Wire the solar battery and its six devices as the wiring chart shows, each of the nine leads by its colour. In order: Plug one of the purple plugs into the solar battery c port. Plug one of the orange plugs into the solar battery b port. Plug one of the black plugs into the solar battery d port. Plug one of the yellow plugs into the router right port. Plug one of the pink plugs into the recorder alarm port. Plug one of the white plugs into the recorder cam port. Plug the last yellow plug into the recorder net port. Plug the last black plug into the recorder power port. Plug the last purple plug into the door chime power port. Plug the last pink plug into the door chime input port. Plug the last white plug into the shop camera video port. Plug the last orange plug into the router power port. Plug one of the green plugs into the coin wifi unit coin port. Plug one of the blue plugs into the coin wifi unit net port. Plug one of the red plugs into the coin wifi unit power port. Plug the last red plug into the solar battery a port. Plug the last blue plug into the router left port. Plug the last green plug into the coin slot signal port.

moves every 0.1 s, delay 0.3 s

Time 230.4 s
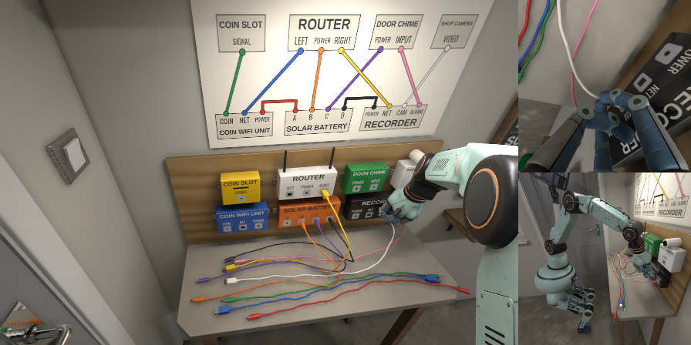C534 R602635382500596529486471595013t500528600i507496642m494497643e571539293 E492534

R500499505500500510500
R500499505500500508500
hold
hold
hold
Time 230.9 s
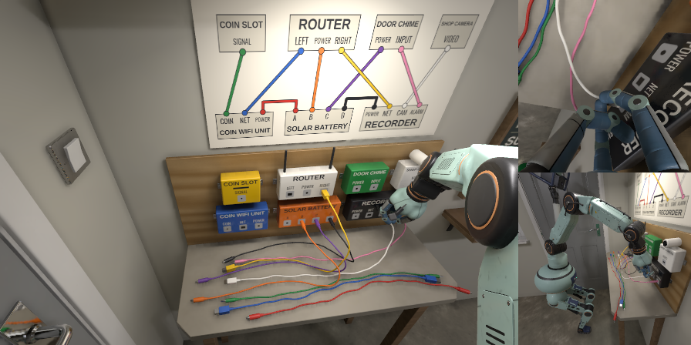C534 R602635382493596528488472595013t500528600i507496642m494497642e573541293 E492534

R498500505502500496500
R497500506502500493500
R497499507502500495500
R499499508
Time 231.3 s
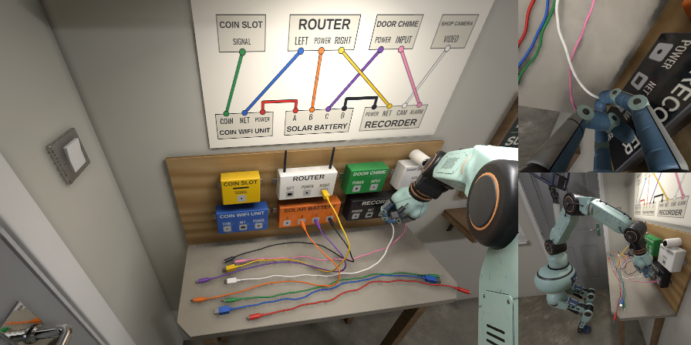C534 R602635383490596527489472595013t500528600i507496642m494497642e574541294 E492534

R499499509
R498499510
R497500509
R498499508
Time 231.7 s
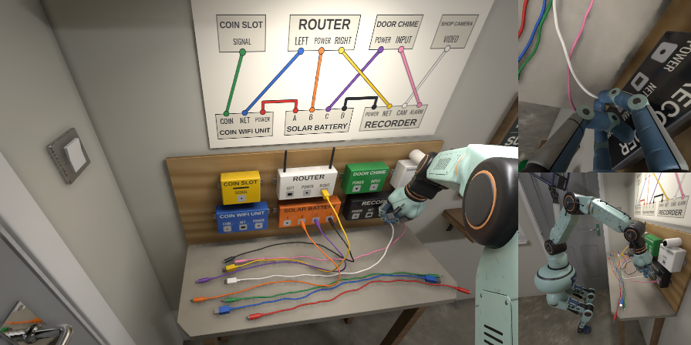C534 R602635384496596529487471595014t500528600i507494641m494495642e572540294 E492534

hold
hold
hold
R499499501
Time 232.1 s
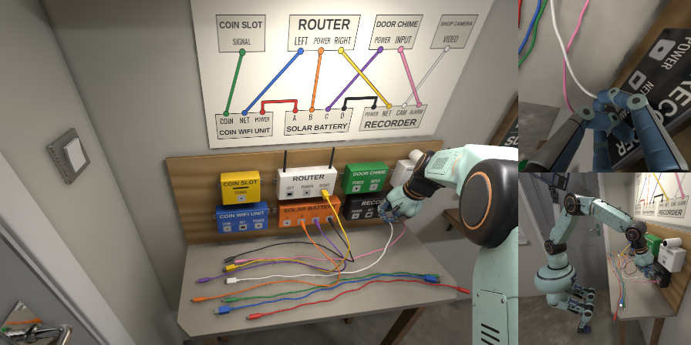C534 R602635385496596528487471595016t500528600i507493641m494493641e572541295 E492534

R500499496
R500500493
R500499492
R500499495
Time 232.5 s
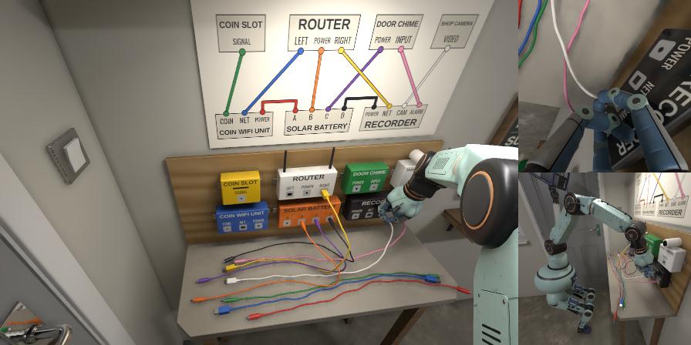C534 R602635384496596529487471595014t500528600i507494642m494495642e572541294 E492534

hold
hold
R500499499i498500500m501500500
Ri507504500m493504500
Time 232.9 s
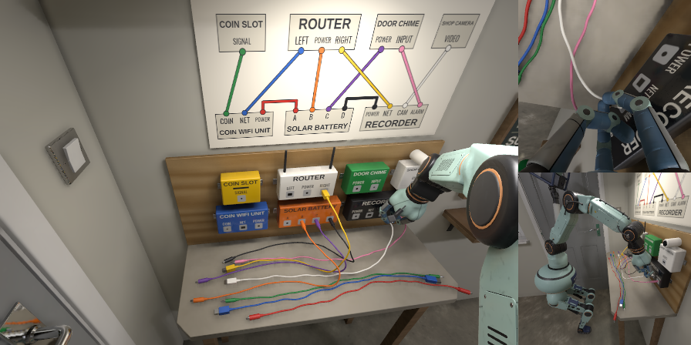C534 R602635382496595529487470595012t500528600i507501644m494502644e571539292 E492534

Rt500500501
Ri507504499m493504499
Rt500500502i509506502m492505502
Ri505505503m495504503
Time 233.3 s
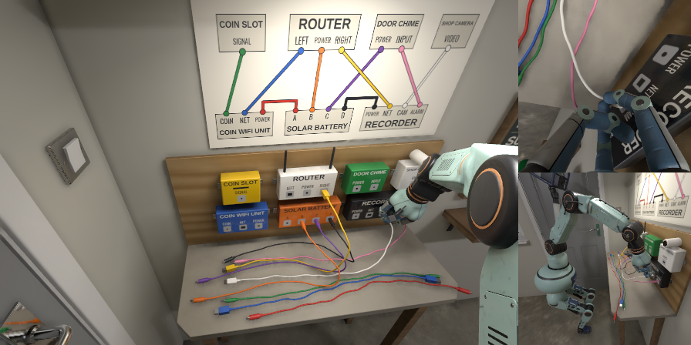C534 R602635381496595529487470595016t500528600i509503644m491504644e571539292 E492534

Ri502503503
Rt500500498m500501501
hold
hold
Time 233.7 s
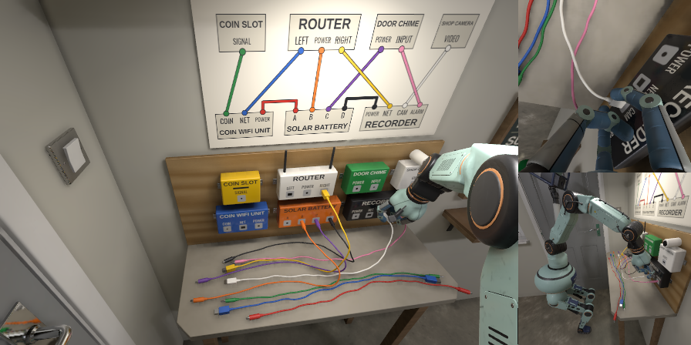C534 R602635381496595530487470595029t500528602i518509646m483509646e571539292 E492534

R501492496
R501484490
R497482479499497500500t500500501
R492486468498493499500
R486491460497490499500t500500502
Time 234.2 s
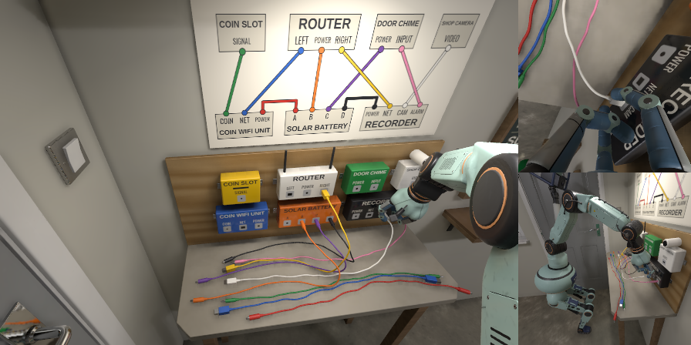C534 R602633380496595530487470595028t500528600i517509647m483510646e571538291 E492534

R481496455497488500500
R477499454496486500500
R474500456496486499500
R470500459496487499500
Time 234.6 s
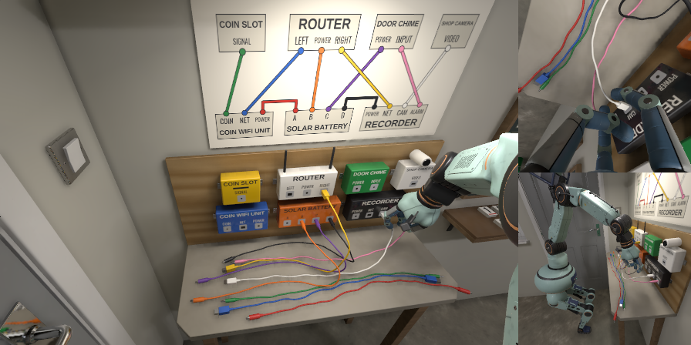C534 R598628365494596527476473593029t500528602i517509647m483510646e567529282 E492534

R466500462496487499500
R463500465496486499500
R460500467496486499500
R457500471497487499500
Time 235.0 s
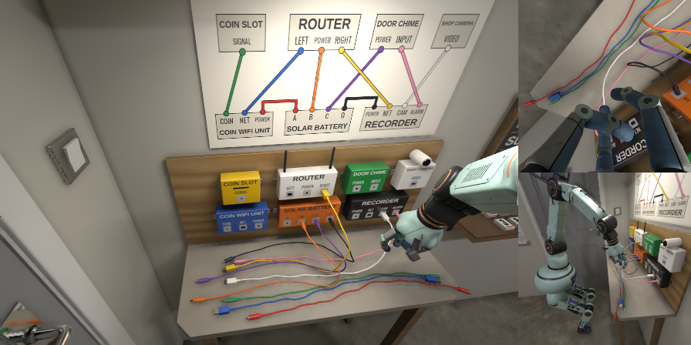C534 R586628346491597521457477588029t500528602i517509647m483510646e560520270 E492534

R455501474497487499500
R453502478497486498500
R452503481496486498500
R451504485496487499500
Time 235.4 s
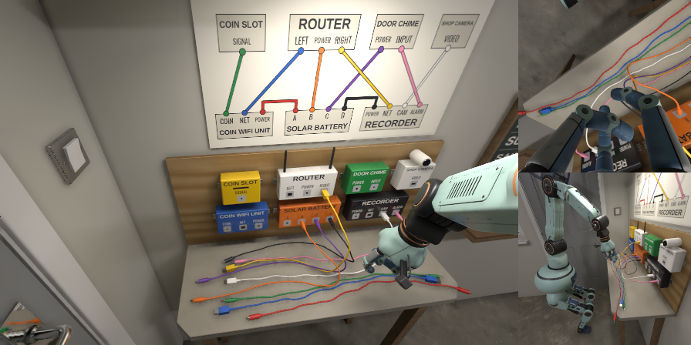C534 R569628332490598515440482578029t500528602i517509647m483510646e553515259 E492534

R451504489497487499500
R449504492498487499500
R449503496498487499500
R448504500498487498500
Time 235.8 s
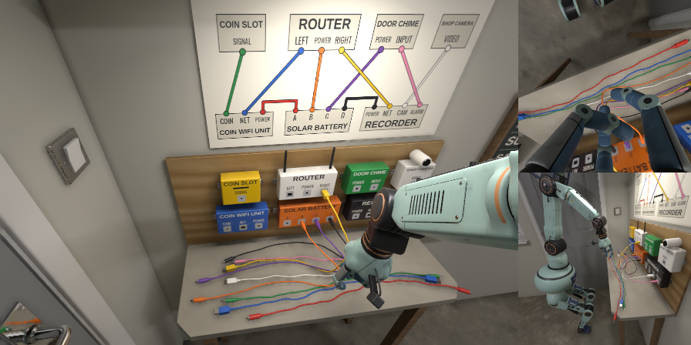C534 R548629324491599509425488565028t500528602i517509647m483510646e549512252 E492534

R448505504498487498500
R450507508498487499500
R452512512498487499500
R456521516499486498500
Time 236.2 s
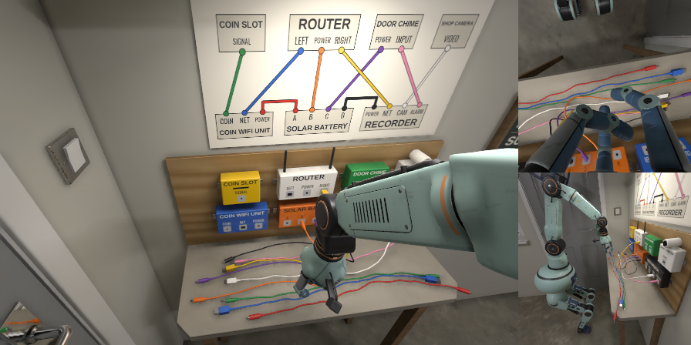C534 R525631323494600504413493549029t500528602i517509647m483510646e546513254 E492534

R462529517499487498500
R470535517499487498500
R476537517500488498500
R483531513500491499500
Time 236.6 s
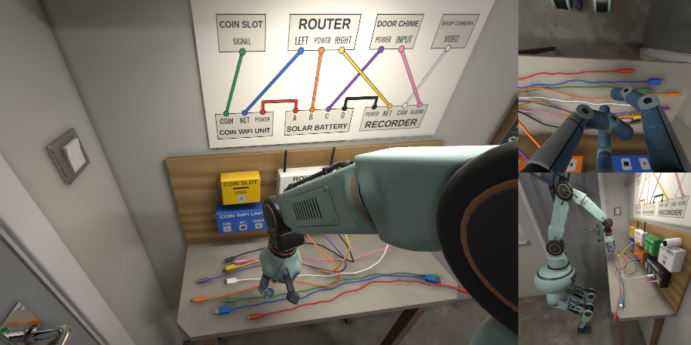C534 R506637328497600501405497531028t500528602i517509647m483510646e539518266 E492534

R490522509500494499500
R496511504501497500500
hold
R500500500
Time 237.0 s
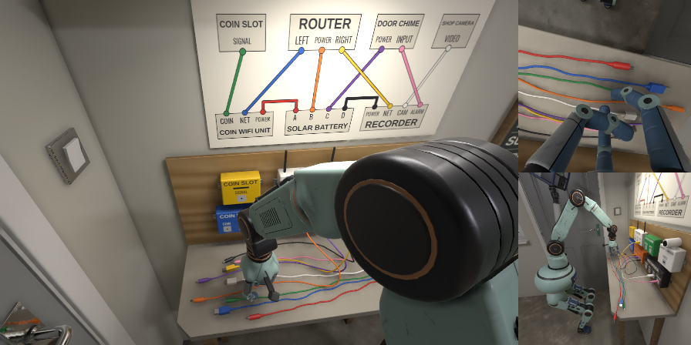C534 R497651334501600499401501515029t500528602i517509647m483510646e529528279 E492534

hold
Ri492496500m491505500
Ri485492492m489506501
Ri485492492m484510504
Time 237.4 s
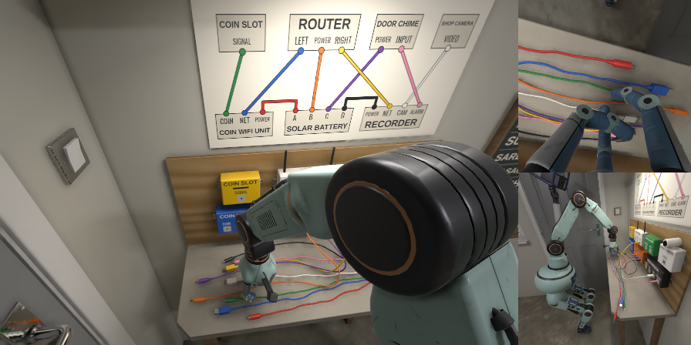C534 R496653335500600500401500514028t500528602i517509647m483510646e528530281 E492534

Ri486492491m484510503
Ri487492489m483510502
Ri488493489m483510500
Ri491495490m483510499
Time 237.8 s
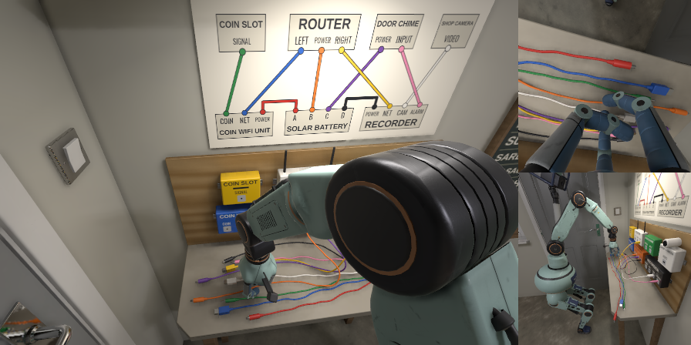C534 R496653334500600500401500514028t500528602i503502640m470517649e528530281 E492534

Ri494497492m483510498
Ri496498493m483510496
Ri497498493m483509495
Ri498499494m486508496
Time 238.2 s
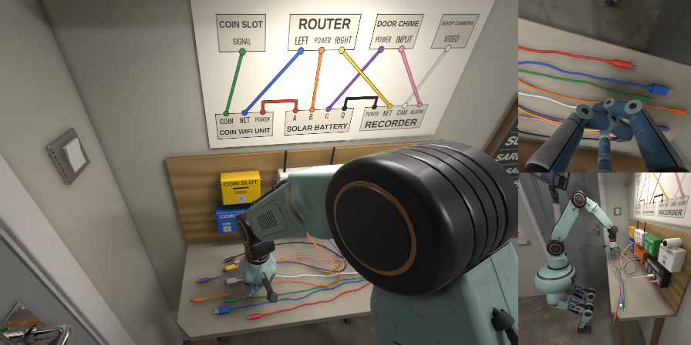C534 R496653334500600500401500514050t500528602i490494628m449530650e528530281 E492534

Ri498499494m490505497
Rm493504498
R500501501m494504498
R503505505i498499497m494504498
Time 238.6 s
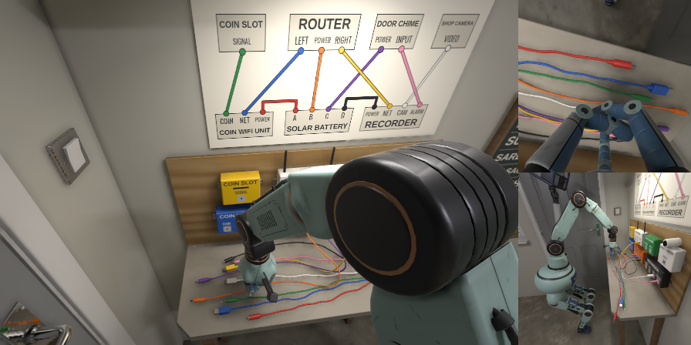C534 R496653334500600500401500514067t500529601i487493622m430540645e528530281 E492534

R507509509500499500500m494503497
R508512510m496502498
R506513508
R503512504
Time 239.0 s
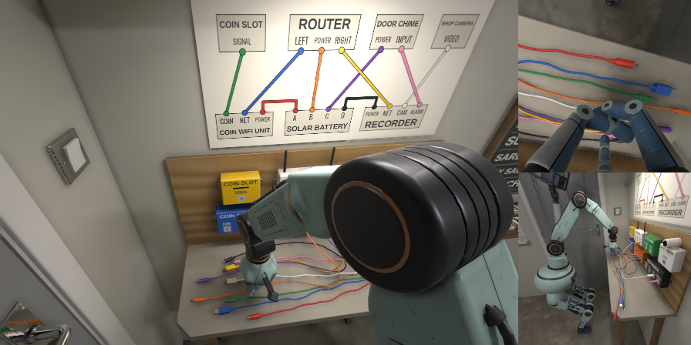C534 R497655336500600500401500513073t500529601i487493620m422545642e528531282 E492534

R501510500
R501508494
R501506489
R502503483
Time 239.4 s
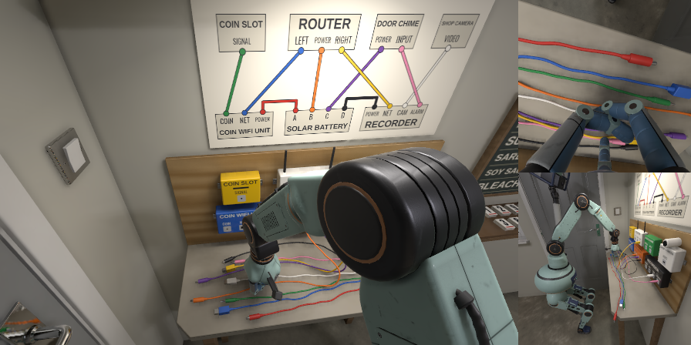C534 R499660339500600500401500513075t500529600i488493620m419547641e528534286 E492534

R503501478
R503499477499500500500
R502496480
R499488490
